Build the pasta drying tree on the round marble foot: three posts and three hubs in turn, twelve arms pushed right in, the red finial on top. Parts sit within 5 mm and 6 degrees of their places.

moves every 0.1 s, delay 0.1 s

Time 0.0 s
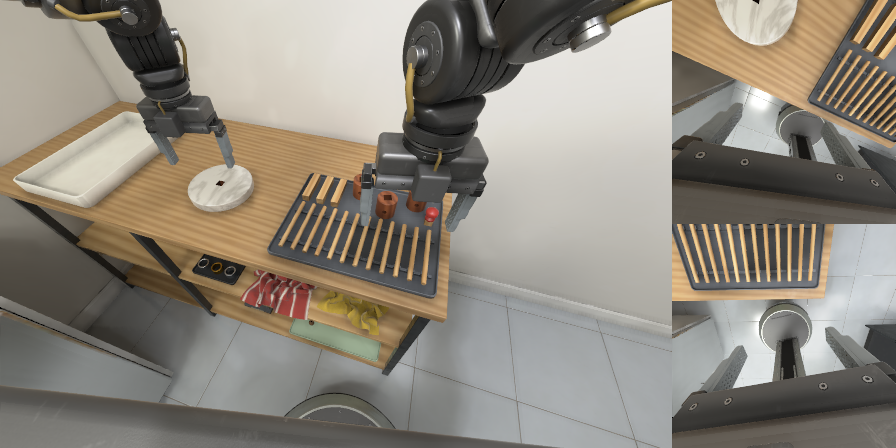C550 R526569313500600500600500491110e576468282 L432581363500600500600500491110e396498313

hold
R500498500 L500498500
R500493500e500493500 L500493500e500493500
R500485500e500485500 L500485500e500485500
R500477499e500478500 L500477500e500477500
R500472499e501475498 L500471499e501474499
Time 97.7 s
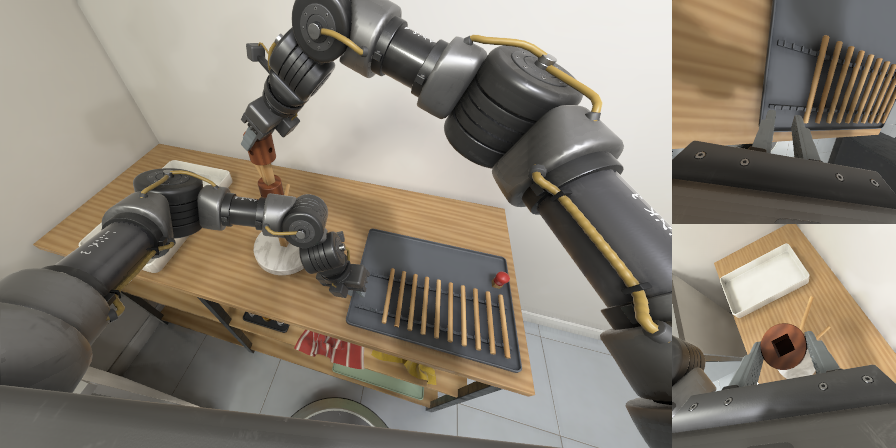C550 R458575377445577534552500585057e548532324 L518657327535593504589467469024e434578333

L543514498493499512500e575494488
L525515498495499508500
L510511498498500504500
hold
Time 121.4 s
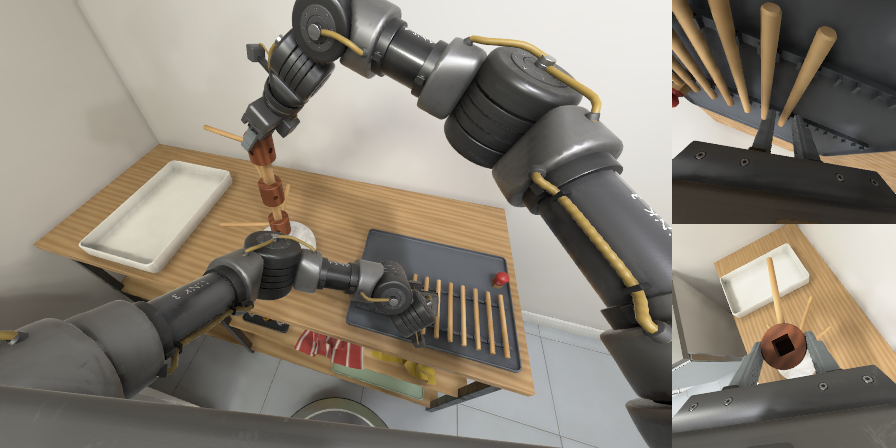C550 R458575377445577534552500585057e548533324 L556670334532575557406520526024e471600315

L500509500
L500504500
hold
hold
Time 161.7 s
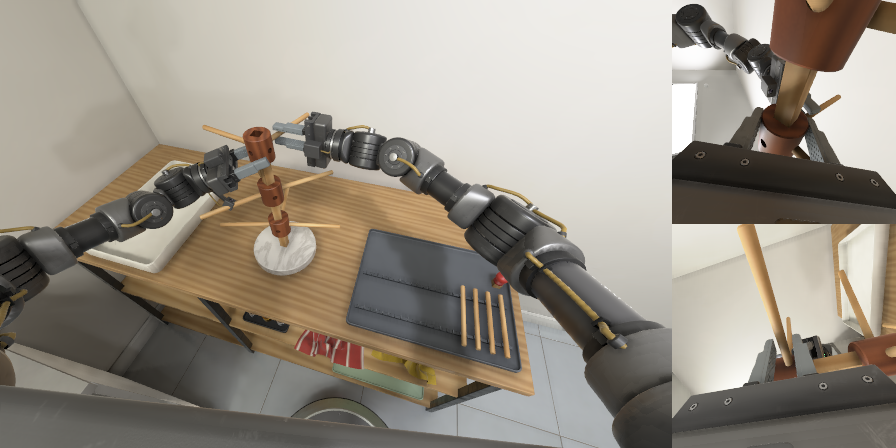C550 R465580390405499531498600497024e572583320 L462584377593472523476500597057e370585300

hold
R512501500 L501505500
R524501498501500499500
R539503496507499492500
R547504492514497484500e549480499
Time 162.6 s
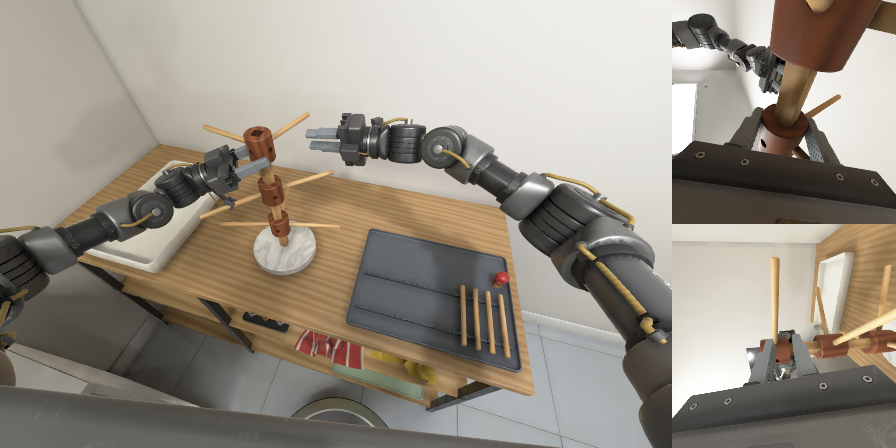C550 R487582386405516527522596520024e594574318 L462583377593472523476500597057e370585300

R546520476523483477500
R544522476523481479500
R543525475524480480500
R542525476524479481500
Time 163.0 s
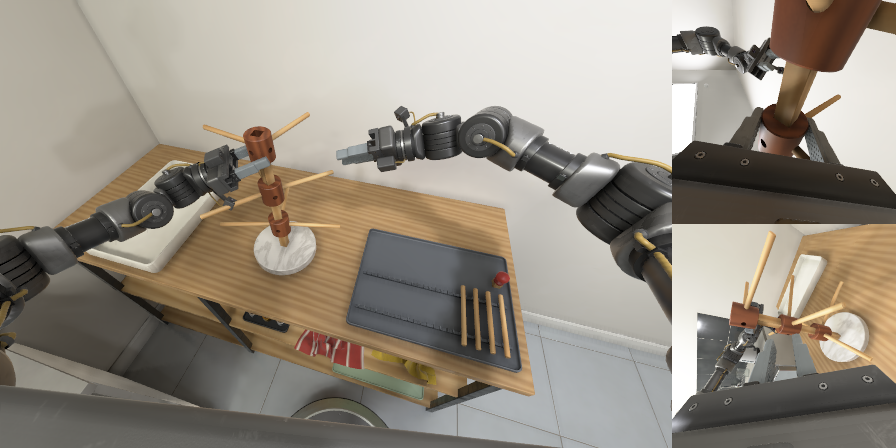C550 R505589377409538516540574553024e608562315 L462583377593472523476500597057e370585300

R540527475524478482500e522472489
R539527475523478483500
R538530475523478484500
R538530475524478485500
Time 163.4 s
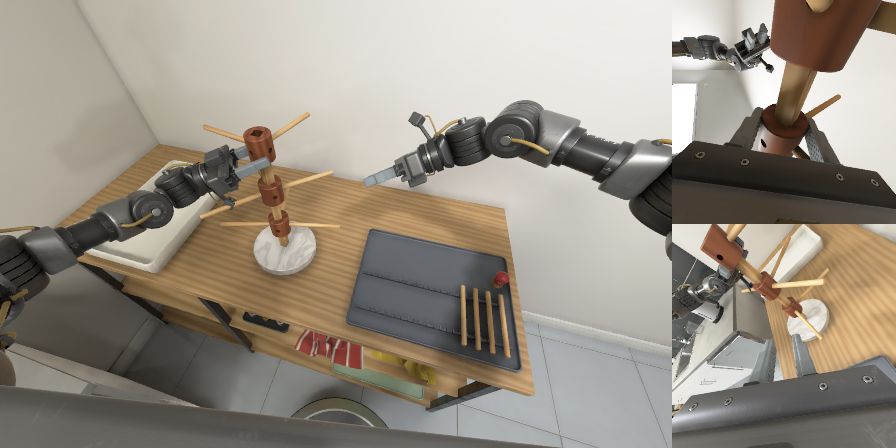C550 R520599367417555507535543583024e617553311 L462583377593472523476500597057e370585300

R538531476524477485500
R538531475523477485500
R537532476523477484500
R536533476523477484500
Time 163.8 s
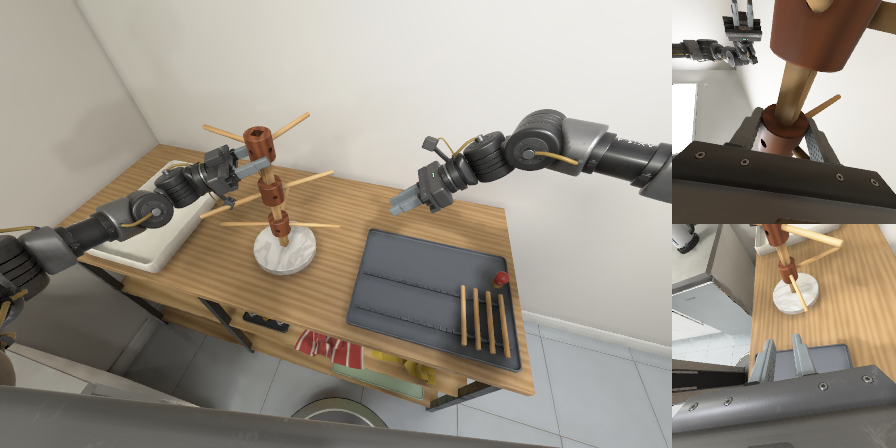C550 R533609358426567503516513598024e625548306 L462583377593472523476500597057e370585300

R537534476523477484500e516492486
R538535475523477484500e517493484
R538535476523477483500
R537535477522478482500
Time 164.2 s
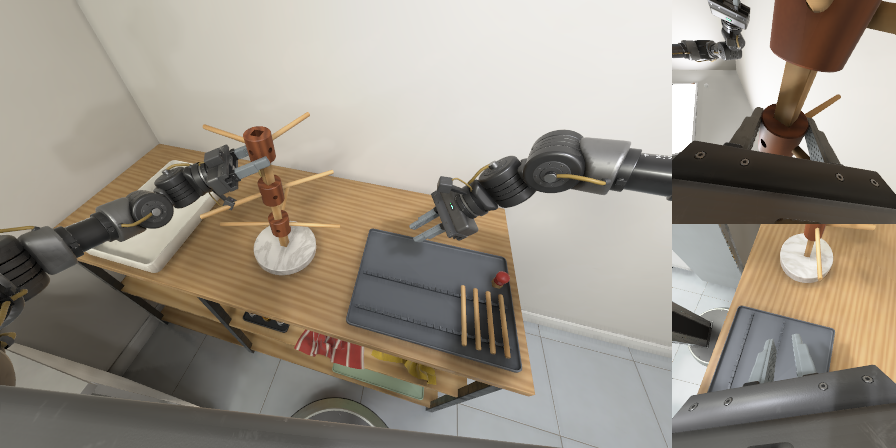C550 R548622349440580506486482597024e631545301 L462583377593472523476500597057e370585300

R537535478521478481500
R538536477521479480500
R539536478520479478500
R539535478519480477500
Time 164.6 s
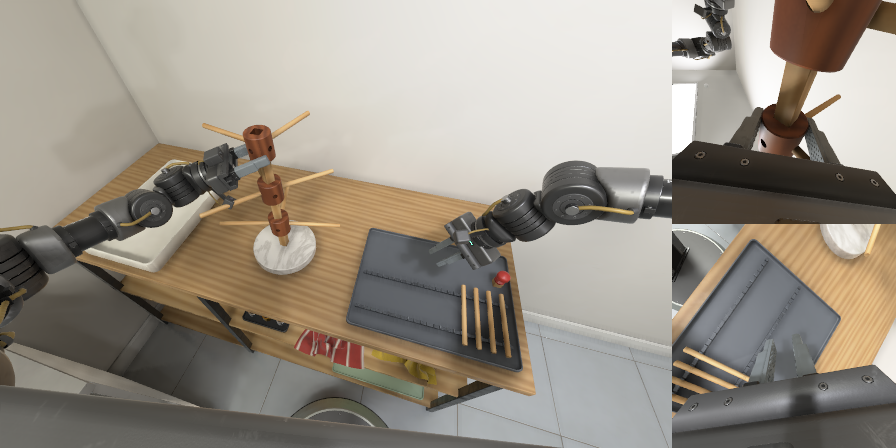C550 R564636339459590517448462577024e637545295 L462582377593472523476500597057e370584300

R538535480518481475500
R538536480517481474500e508523488
R536535484515482472500e503526494
R533533486512483472500e501531495
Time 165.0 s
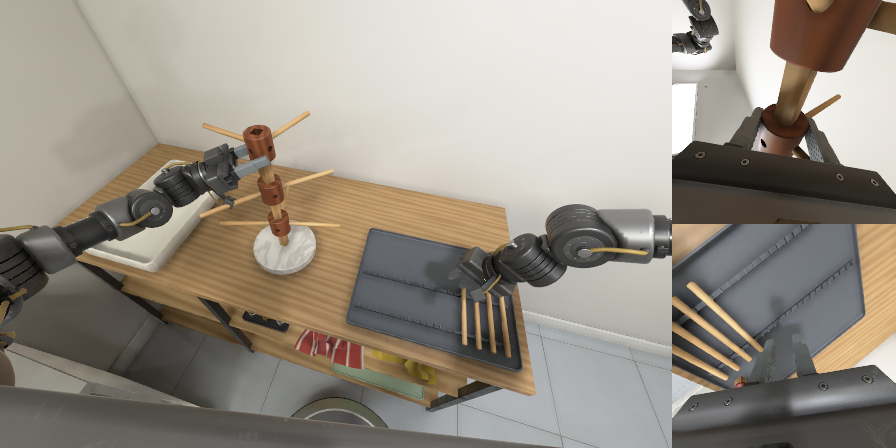C550 R579650331482593532420467550024e641551290 L462583377593472523476500597057e370584300

R525530491509486476500e496530499
R515523495506489482500e494525501
R507513499503494489500
hold
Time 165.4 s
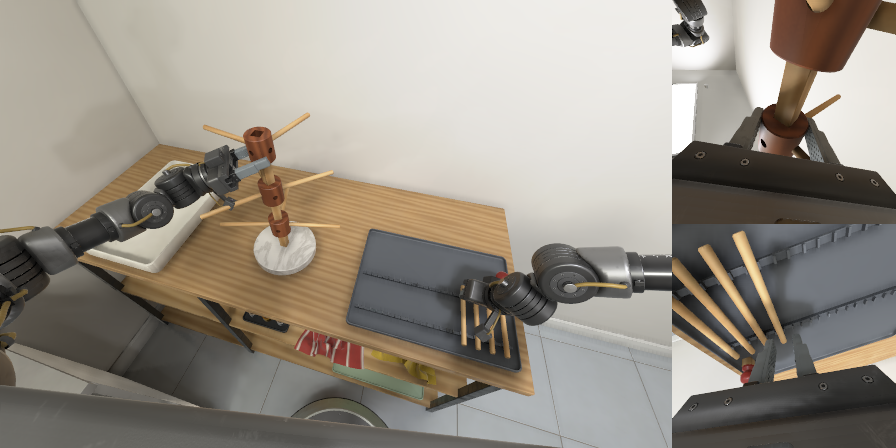C550 R588661326502591542406488531024e640563289 L462583377593472523476500597057e370585300

R500501501
hold
hold
R499513501
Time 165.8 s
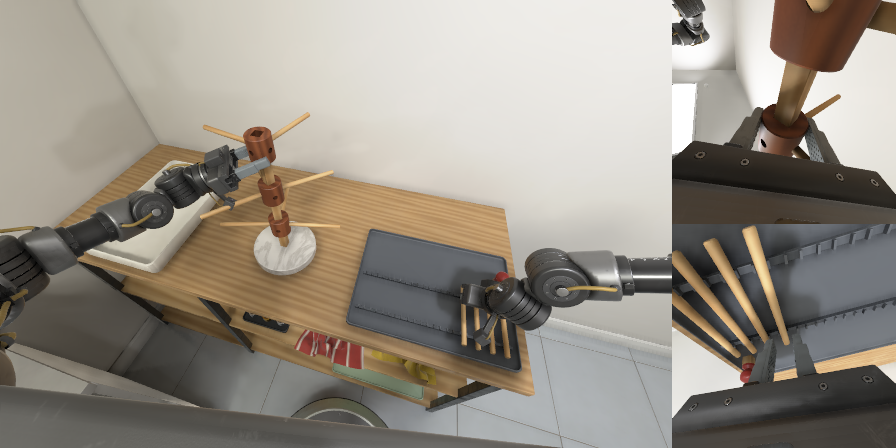C550 R589663326507590544404494528024e639564290 L462583377593472523476500597057e370585300

R499524502
R500529501
R500523501
R499516500
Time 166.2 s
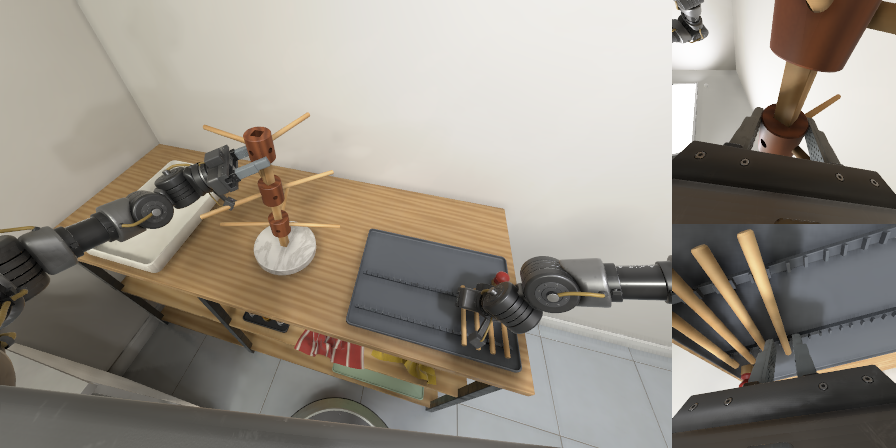C550 R589670326507590544404494528024e638569289 L462583377593472523476500597057e370585300

R499510500
hold
hold
hold
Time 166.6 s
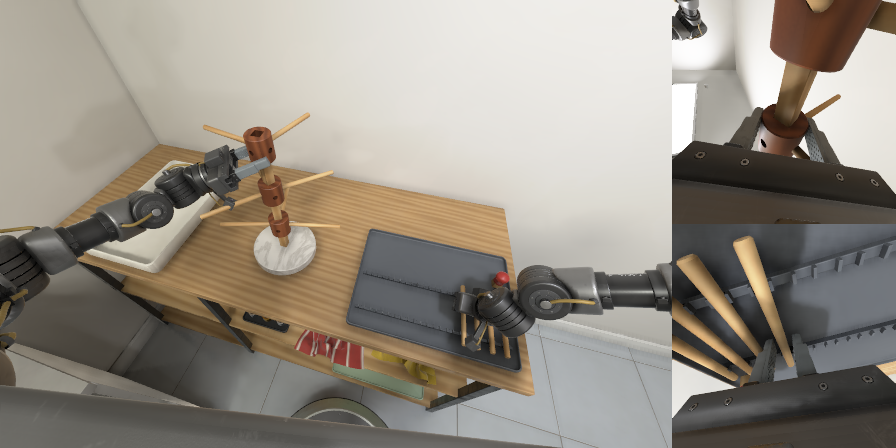C550 R589674326507590544404494528024e638572289 L462583377593472523476500597057e370585300

R500500501499500501476
hold
R500500501500500500500
hold
hold
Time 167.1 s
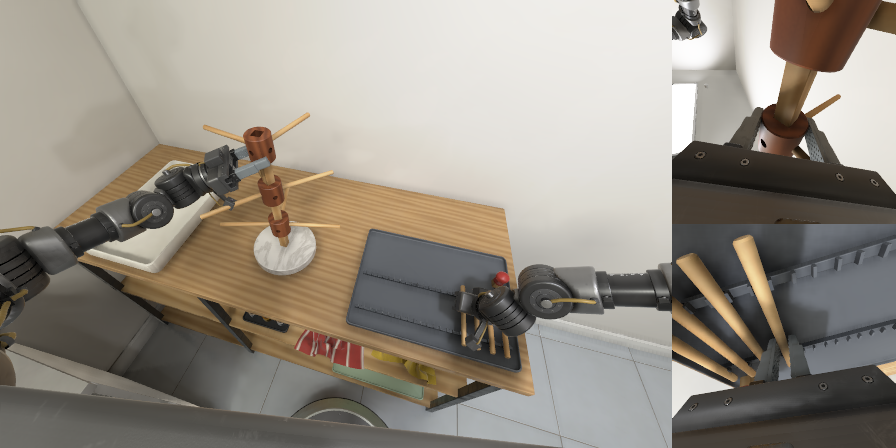C550 R589674326506590543404493528011e638572288 L462583377593472523476500597057e370585300

hold
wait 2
R500489501
R496478501500499501500
R476470504501498507500
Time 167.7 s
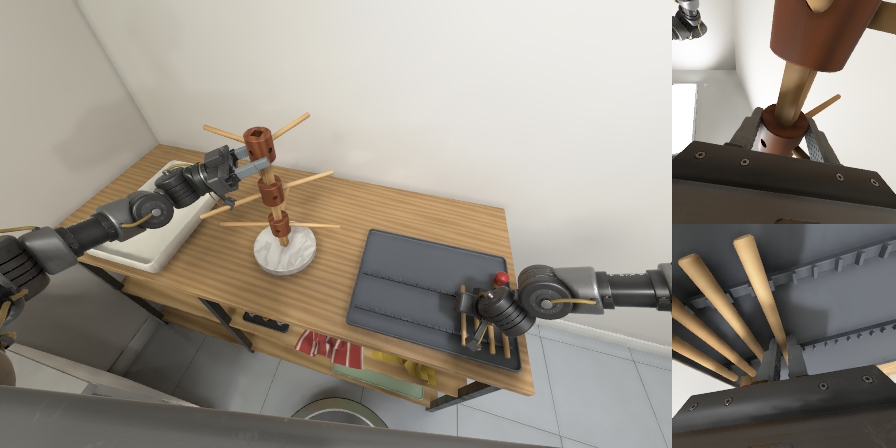C550 R589673326506590544404493528011e638572288 L462583377593472523476500597057e370585300

R453472506501496512500e494489512
R433478509501495515500e482498522
R423486510501495515500e474506529
R419492511501495515500e467513530
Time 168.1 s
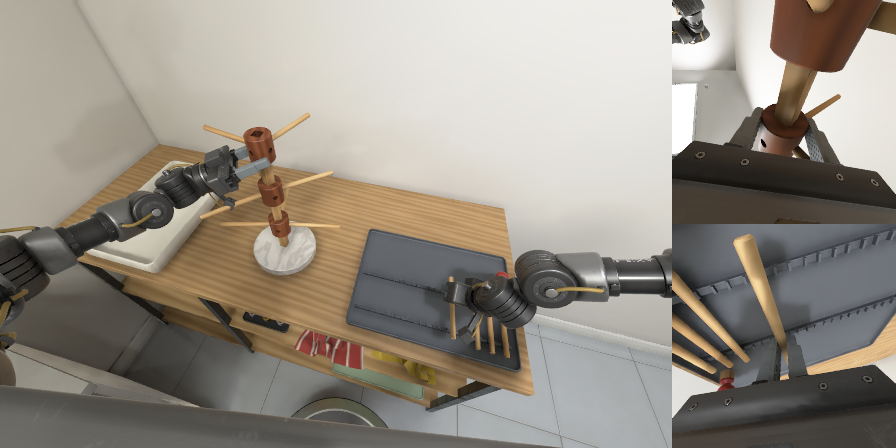C550 R574663328493589545405481523011e636568293 L462584377593472523476500597057e370585300

R417494511502495514500e462517530
R418494511502496514500e459518528
R419493510502496513500e457518526
R420492511502496512500e455517524
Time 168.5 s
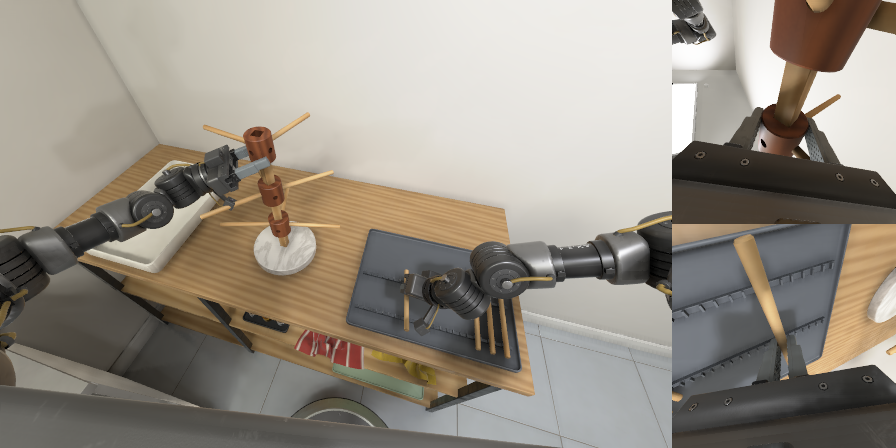C550 R543660332474585546409463517011e622573304 L462583377593472523476500597057e370585300

R420491512502496512500e453516522
R420491512502496511500e450515520
R421490512502496511500e449514517
R421488512502496510500
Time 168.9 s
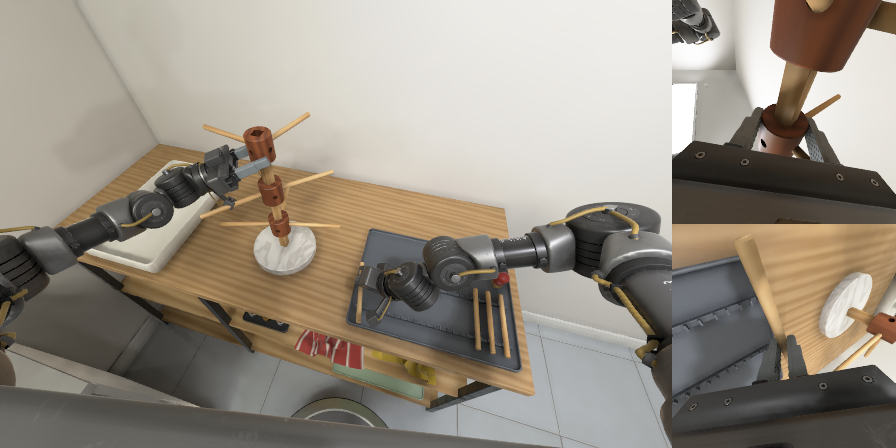C550 R517657336461580546414450512011e603579313 L462583377593472523476500597057e370585300

R422487513502497510500
R422486513502497509500
R423485514502497509500e444506507
R426483518502496510500e447502505
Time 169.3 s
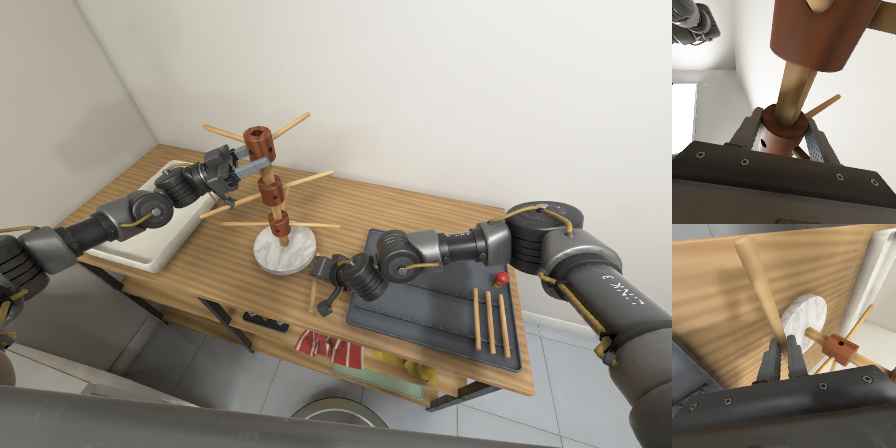C550 R483652341447572545422438507011e583584318 L462583377593472523476500597057e370585300

R435483523503496509500e453499503
R458488525502497507500e470498502
R483495522
R500500516
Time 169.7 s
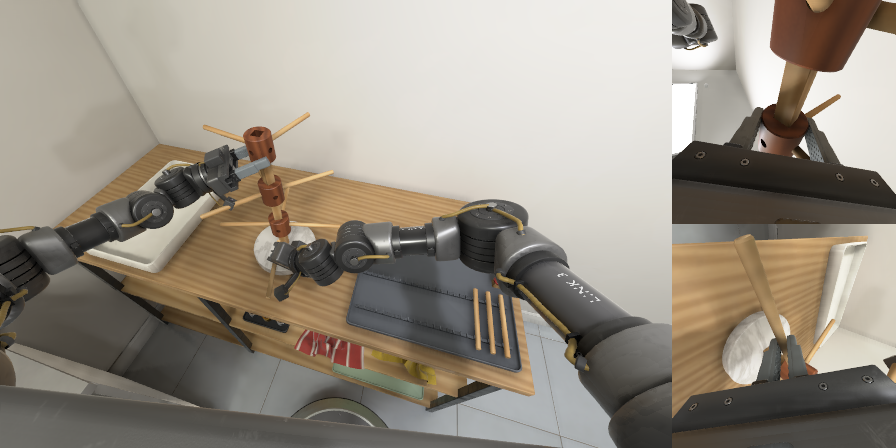C550 R458646348437564544429430501011e565584319 L462583377593472523476500597057e371585300

R503501510
hold
hold
R500500501
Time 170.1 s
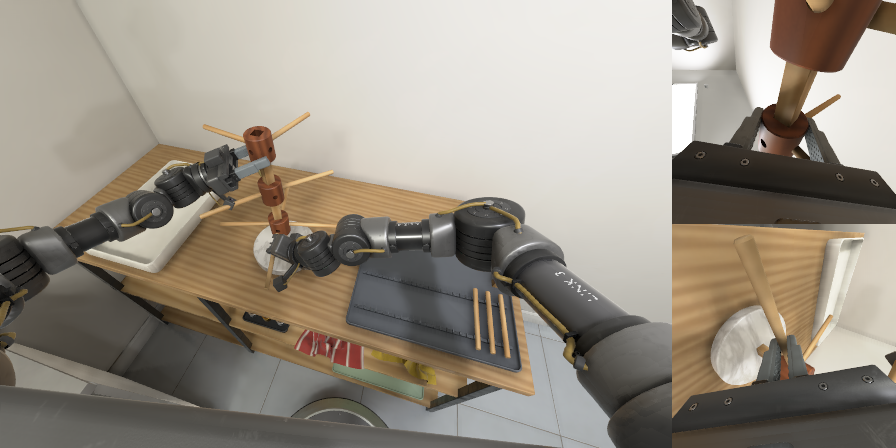C550 R458646352436563544430429501011e564583320 L462583377593472523476500597057e370585300

hold
hold
hold
R500501501
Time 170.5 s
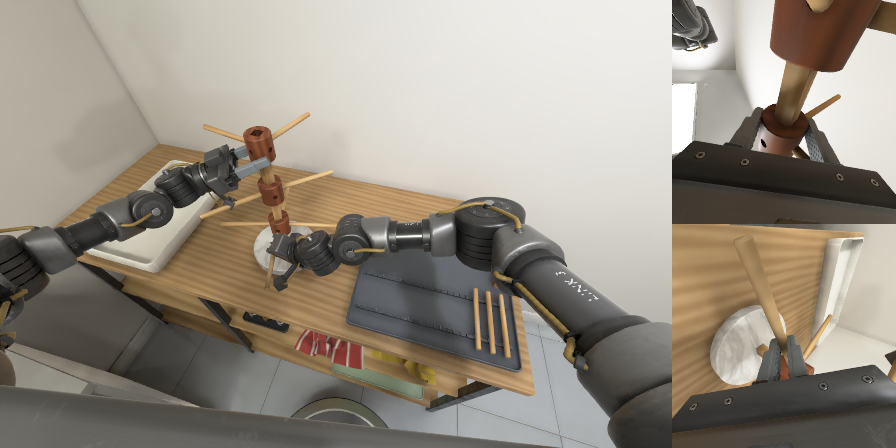C550 R458646352437563544430429501011e564583320 L462583377593472523476500597057e370585300

hold
R500501501500500500504
R500501503500501500500
R500501506
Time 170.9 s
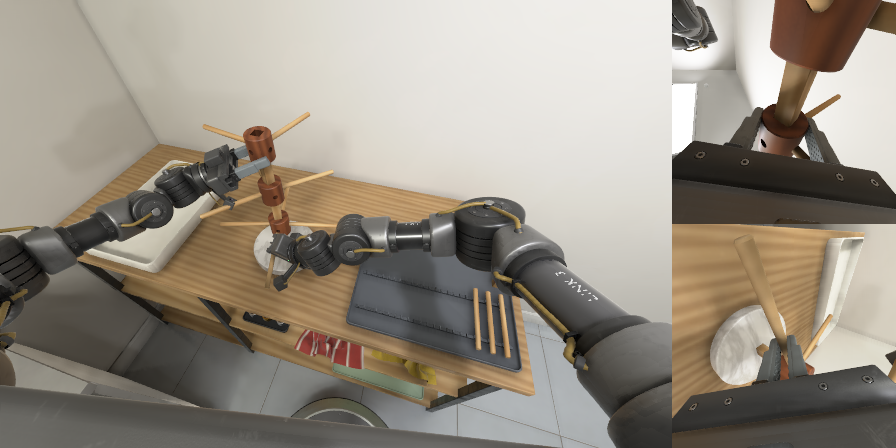C550 R458646352437563545430429501011e564583320 L462583377593472523476500597057e370585300

R499501508
R499501510
R500501511
R501500513
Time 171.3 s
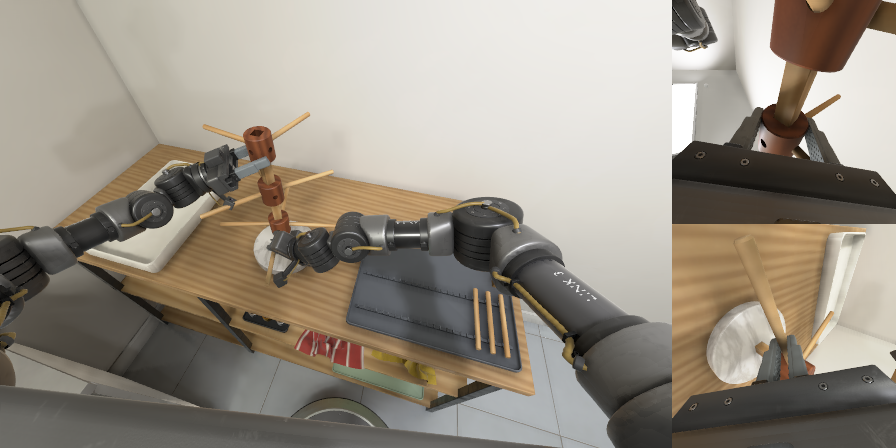C550 R458646355437563545430429501011e563583320 L462583377593472523476500597057e370585300

R501500514
R501501514
R499501508
R500501505
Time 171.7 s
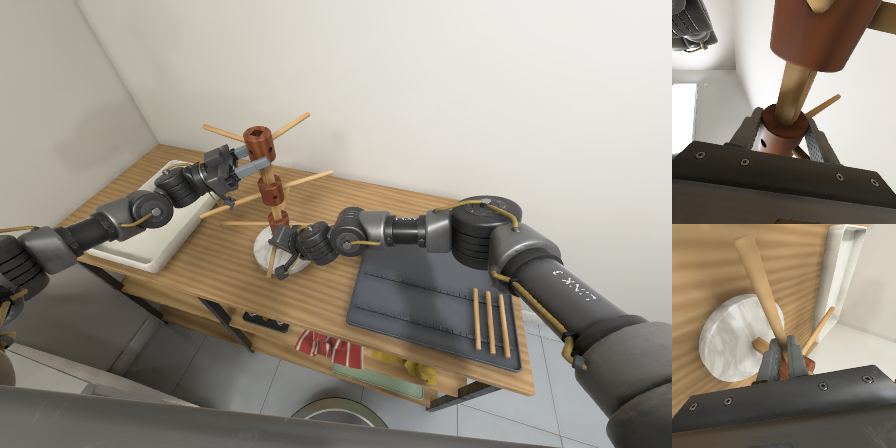C550 R458646359437563545430429501011e562583320 L462583377593472523476500597057e370585300

hold
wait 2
R500501501501500500500
R500502501503500499513
hold
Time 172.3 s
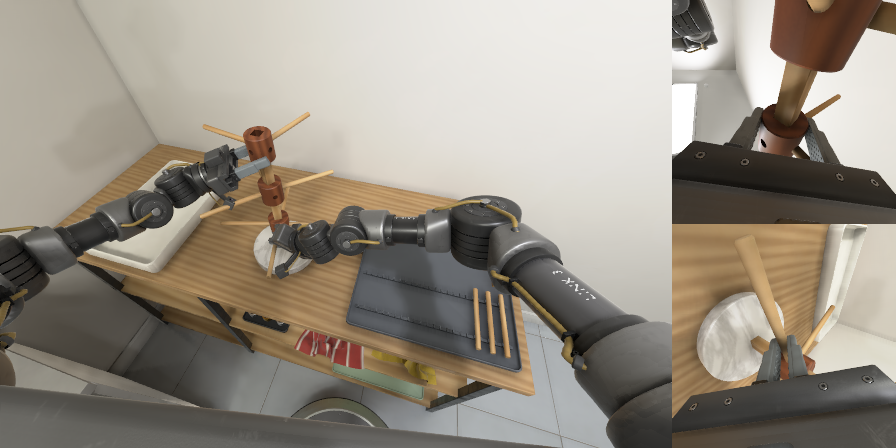C550 R458646360437563545430429501011e562583320 L462583377593472523476500597057e370585300

R500502501502500500500
hold
hold
hold
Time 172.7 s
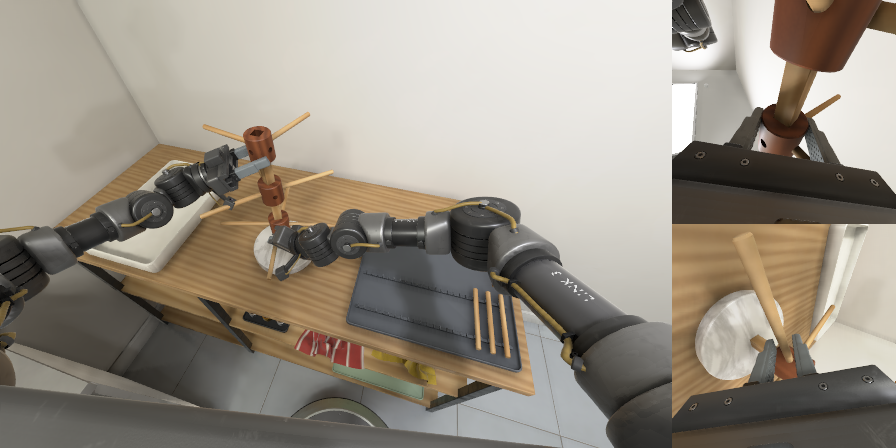C550 R458647360437562547429429499024e562583320 L462583377593472523476500597057e370585300

R506494494 L500504500499500502500
R515488485
R534487475499501499500
R551493468497501497500e550491500
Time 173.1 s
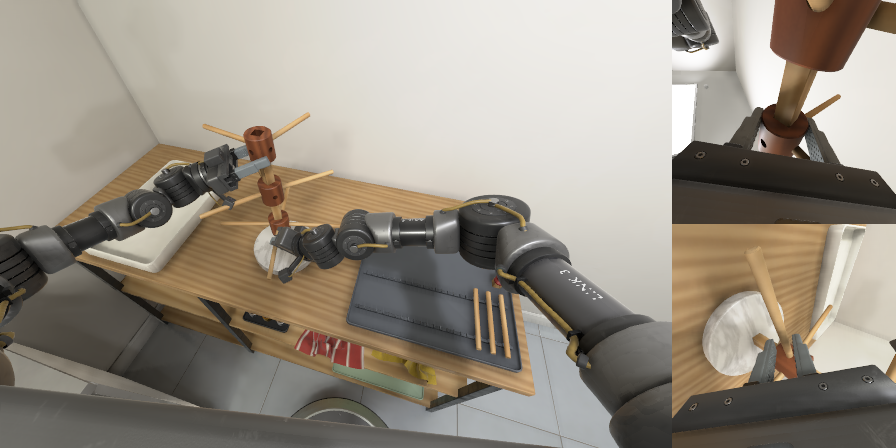C550 R462644356437562547429429499024e566582320 L463583377593473523476500597057e370584300

R564503468496501496500e558493495
R569513470496500496500e561496490
R571521473496501495500
R572522475496501494500
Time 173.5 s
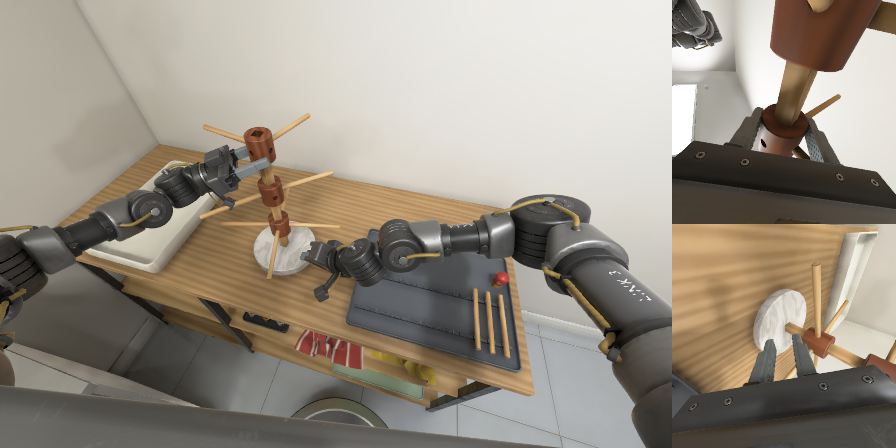C550 R485645345441567545426433503024e586580318 L462583377593473523476500597057e370584300

R574520477496502492500
R575518478497502491500e554492477
R577516480497503489500e551487477
R577514481498503489500e548486474
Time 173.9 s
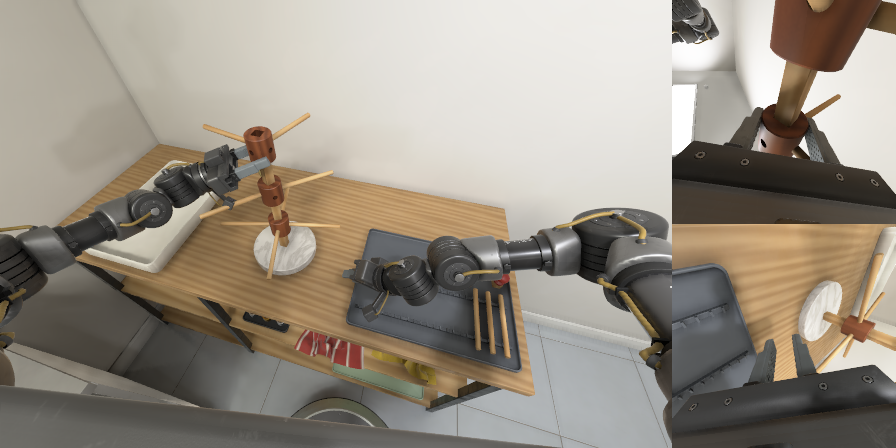C550 R513652335449574544420441507024e608580310 L462583377593473523476500597057e370584300

R578511484498504487500e546483474
R579509486498504486500e543480473
R580507488498505485500e540479472
R581506489499505485500e538478470
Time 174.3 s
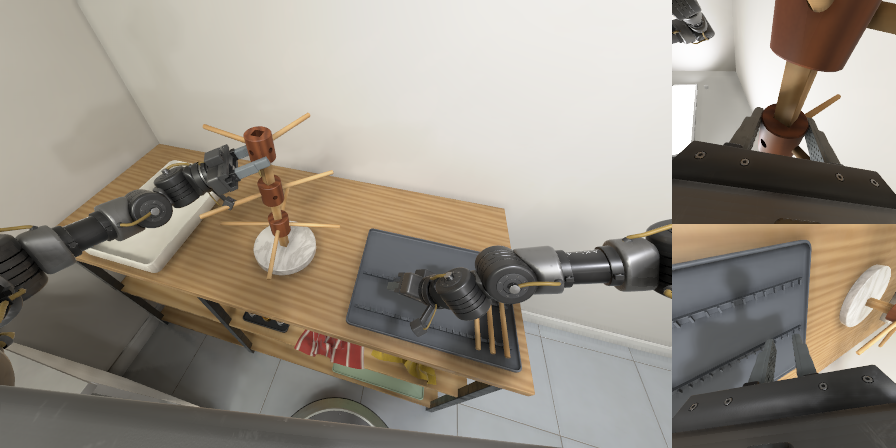C550 R543656329465582544412455513024e626573300 L462583377593473523476500597057e370584300

R582505491499505484500
R582504492499506484500
R582506494498506483500
R579508495498507483500e521485474
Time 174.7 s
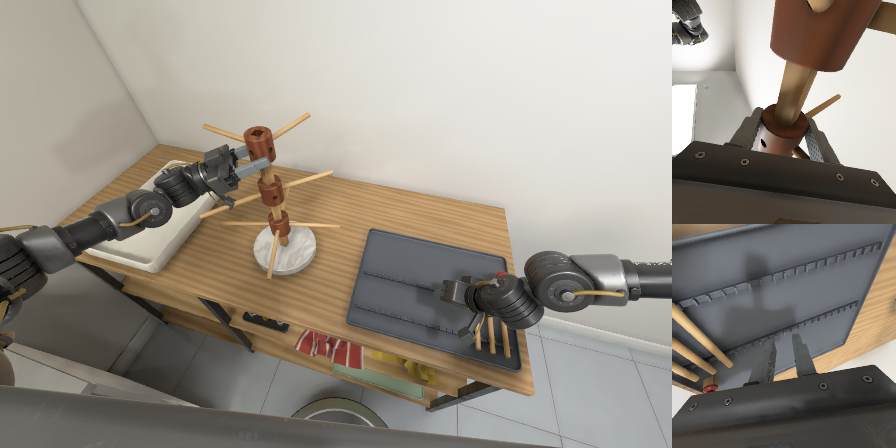C550 R574657325485588545406473520024e640566288 L462583377593473523476500597057e370584300

R564513496498506484500e511492486
R547515498499505487500e502498495
R525512499499503491500e498504501
Re499502502
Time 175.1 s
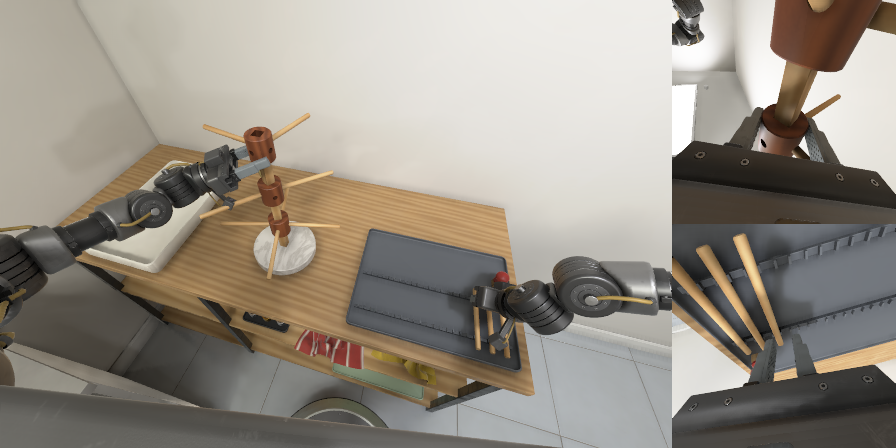C550 R596662324505590544404492527024e646562281 L462583377593473523476500597057e370584300

hold
L499504500
hold
R500507501
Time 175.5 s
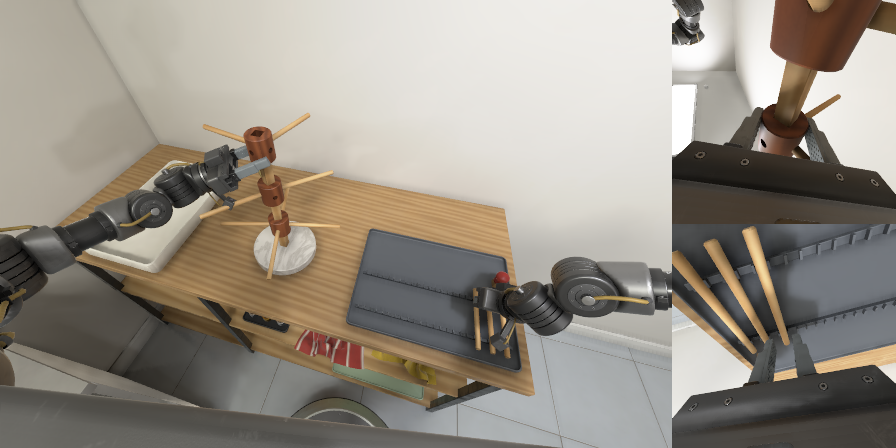C550 R597663324507590544404494528024e646563281 L462583377593473523476500597057e370584300

R500519502
R499527502
R499526501
R500519501
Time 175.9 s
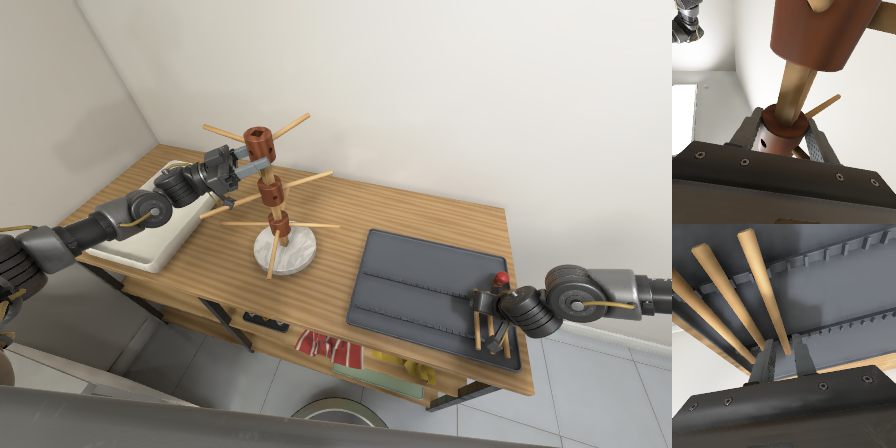C550 R597668324507590544404494528024e645567281 L462583377593473523476500597057e370584300

R500512500e501513493
R500506500
R500503500
hold
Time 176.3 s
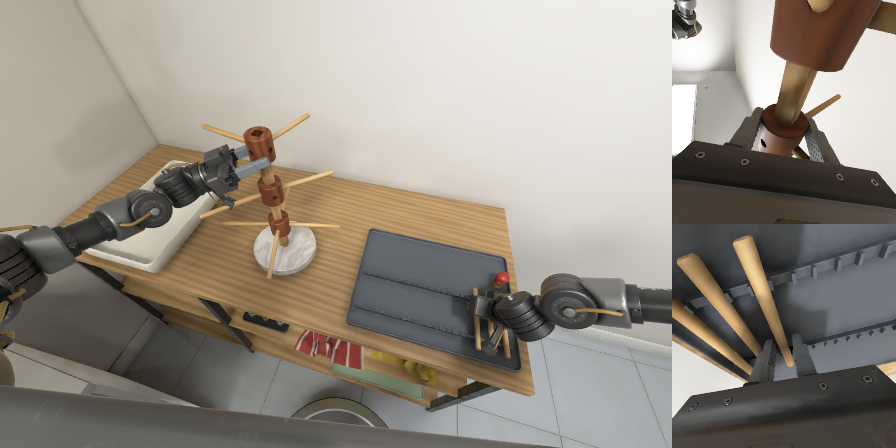C550 R597674324507590544404494528024e644572280 L462583377593473523476500597057e370584300

hold
R500500500500500500476
R500500500
hold
hold
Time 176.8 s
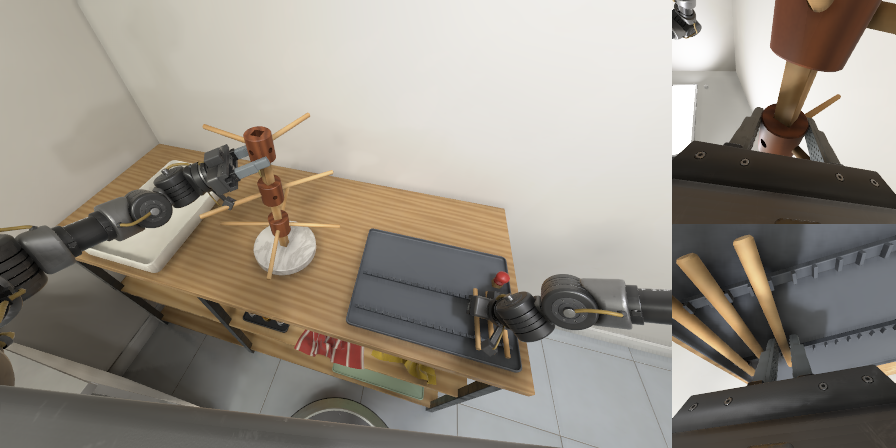C550 R597674324507590544404494528012e644572280 L462583377593473523476500597057e370584300

hold
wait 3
R500490501
R497478501500499501500
R482466504499494505500
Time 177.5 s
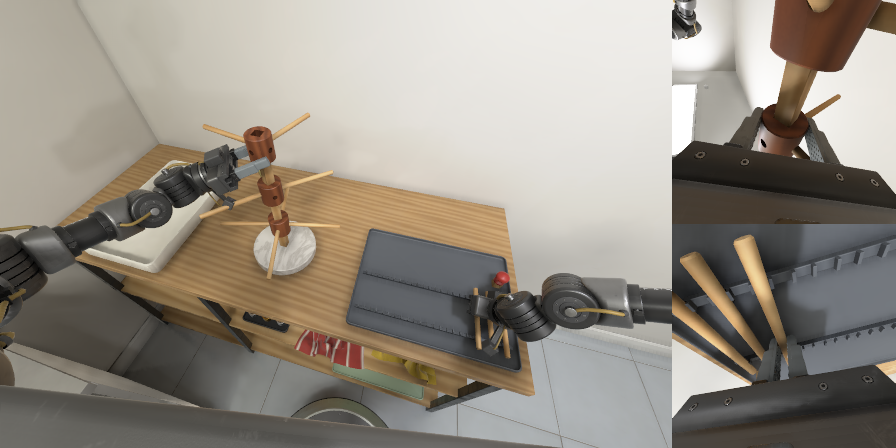C550 R597672324507590544404494528011e644571280 L462583377593473523476500597057e370584300

R463463507498488509500
R445465512497485511500
R434472514497485511500e482488532
R429476515498485511500e475491537
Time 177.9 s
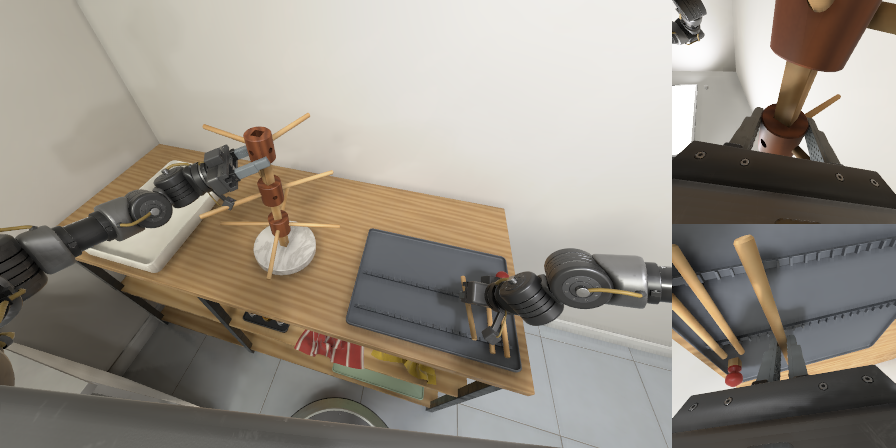C550 R586660326493590543402485516011e645565282 L462583377593473523476500597057e370584300

R428477516498486511500e473493537
R429476516498486511500e471494535
R430475515498487511500e468494534
R430473515499488511500e468493532
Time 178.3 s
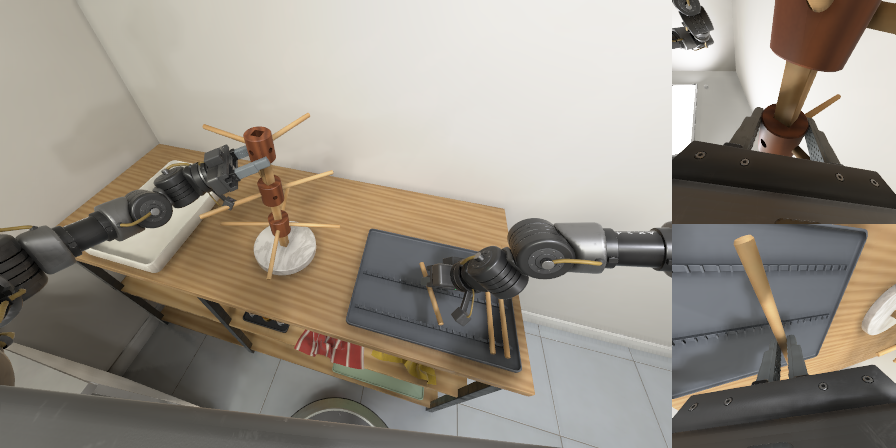C550 R556650333471589536405470496011e634562296 L462583377593473523476500597057e370584300

R430473515499488511500e466494530
R431472515498489511500e465491529
R432471515498489510500
R433469514498490510500
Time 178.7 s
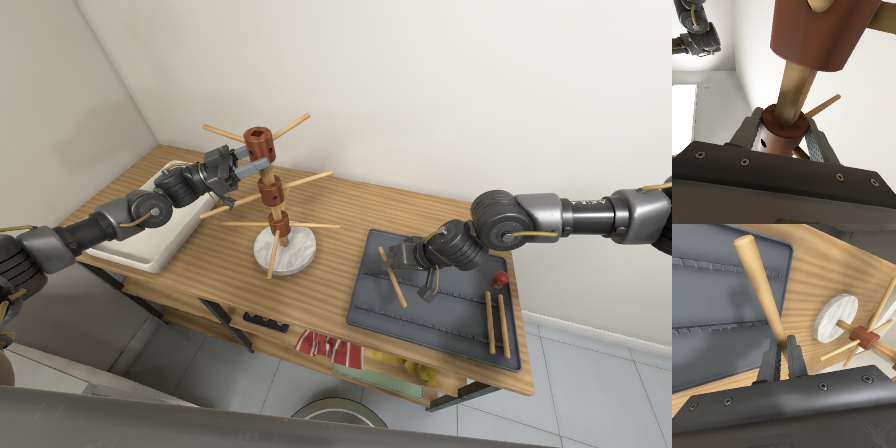C550 R532641337455585529411458484011e621559308 L462583377593473523476500597057e370584300

R433468514499491511500
R433468513499491511500
R433468512498491511500
R434467512498492511500e457493518
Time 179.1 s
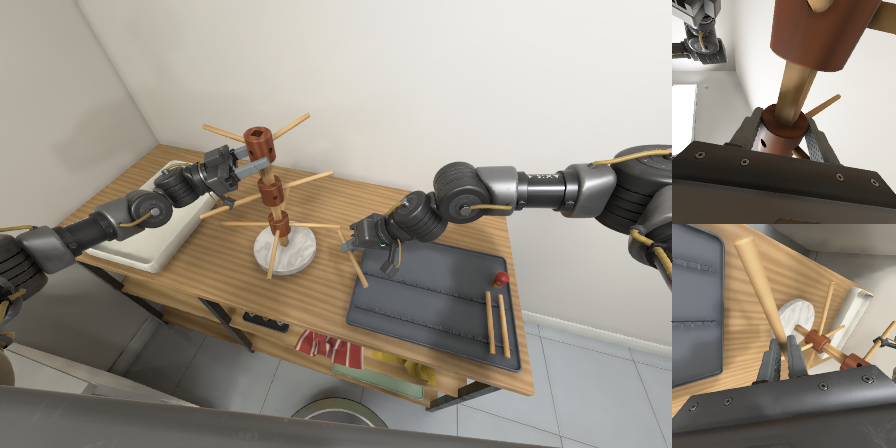C550 R503627343439577520421445473011e606557317 L462583377593473523476500597057e370584300

R434468514498493511500
R436471517498492512500
R441476520498492512500
R459486521499495509500
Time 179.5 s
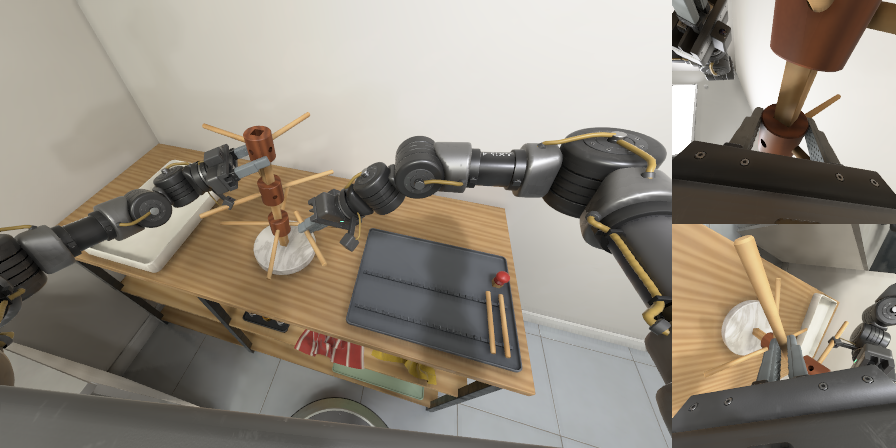C550 R479615348427568510433433467011e590555323 L463583377593473523476500597057e370584300

R478494518
R493500513
R497500507
hold
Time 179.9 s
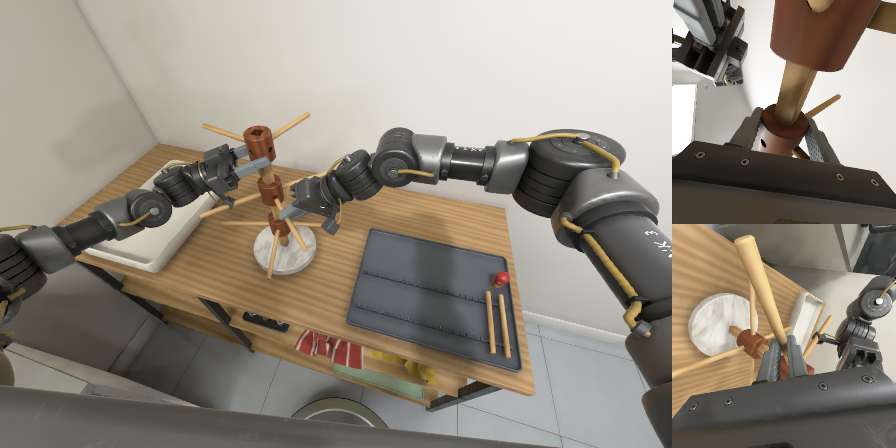C550 R470612354423563508438429466011e580556325 L462583377593473523476500597057e370584300

hold
hold
R500501504500500500504
R499502506
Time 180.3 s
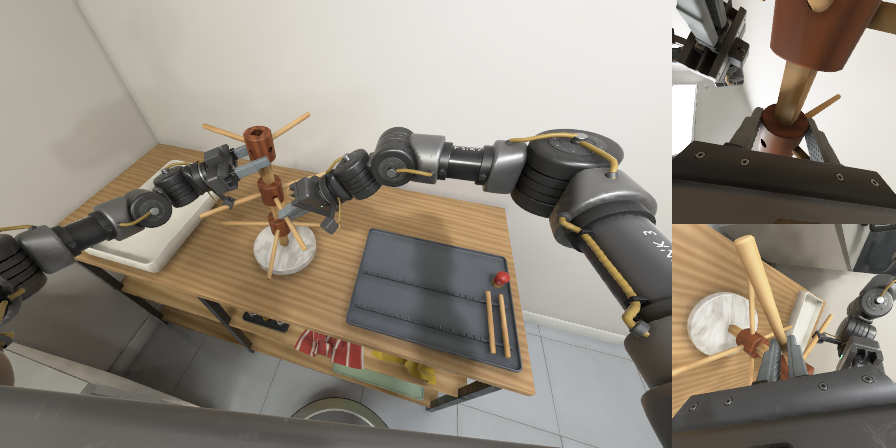C550 R470612355423563508438429466011e580556325 L462583377593473523476500597057e370584300

R497502508
R495501508
R494500510
R494500511
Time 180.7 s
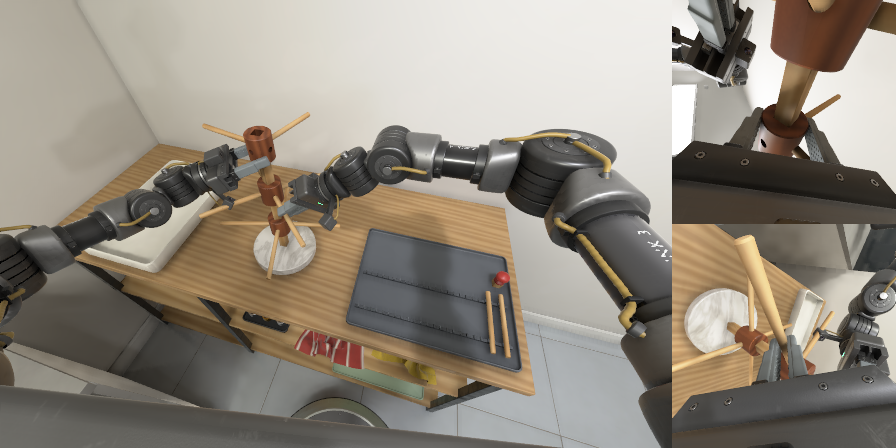C550 R468613357423563508438429465011e578556325 L462583377593473523476500597057e370584300

R495501511
R496501509
R496500506
R497500505
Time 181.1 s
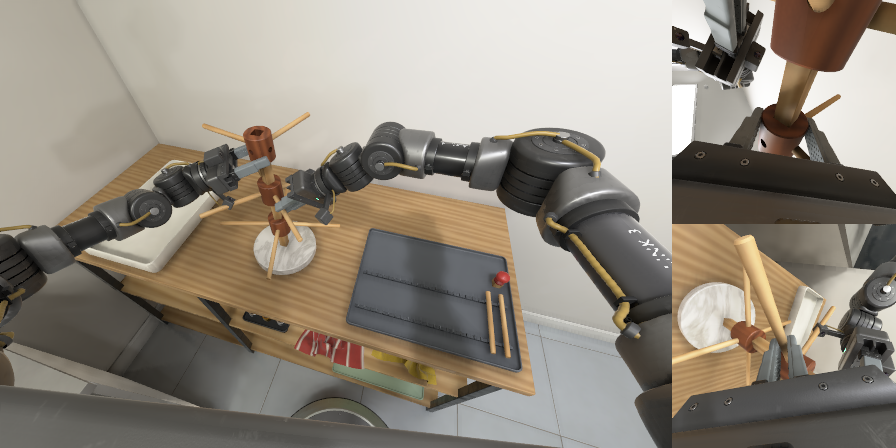C550 R467613361423563508438429465011e575556326 L462583377593473523476500597057e370584300

hold
hold
hold
R500501501501501501500
R500502501503500502513
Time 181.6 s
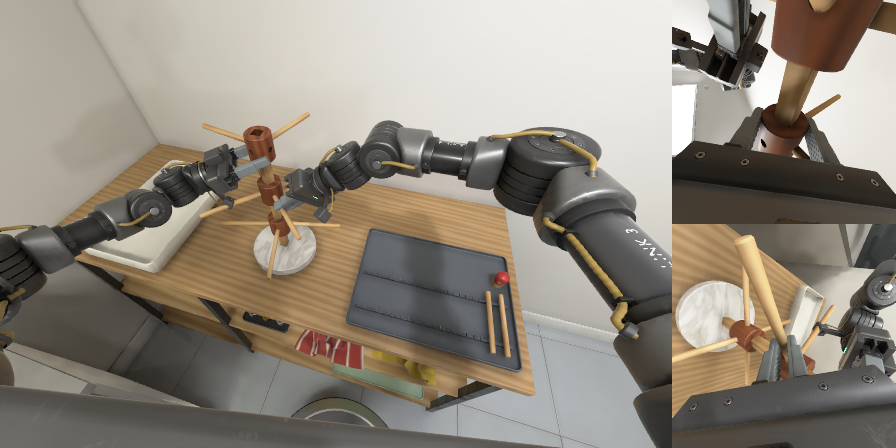C550 R466613362423563508438429465011e573556326 L462583377593473523476500597057e370584300

hold
hold
hold
hold
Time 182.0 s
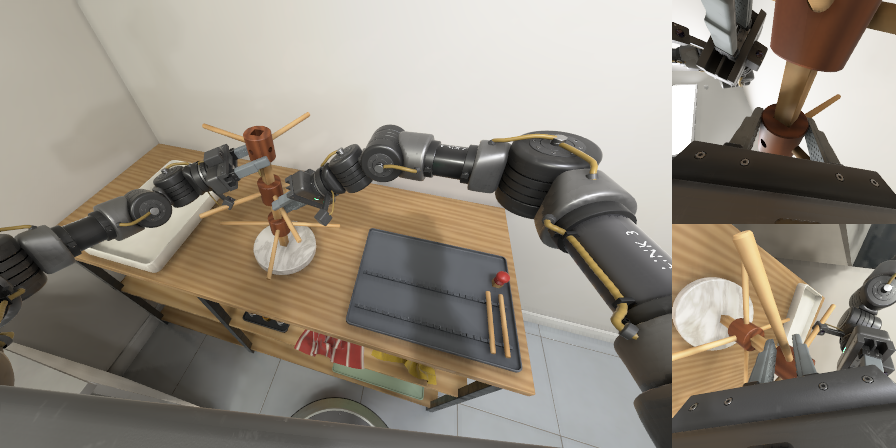C550 R466613362422562510439429463024e574557326 L462583377593473523476500597057e370584300

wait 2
R509495498
R520490494500501499500 L500504501500501500500
R540490488501504496500e540484495
R555498481501507492500
